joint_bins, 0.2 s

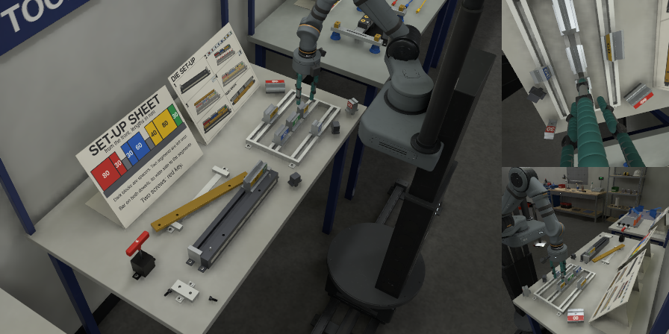R joints 57 -72 38 121 -5 24 -111, 457 -45 969, 0 1 -100, 87 49 1, 52. Torso joints 888. Base. Camera -219 1428 2295, 36 -58 -73, -85 -53 0

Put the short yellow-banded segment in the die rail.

130 128 128 129 128 126 125 104 128 128 128 128
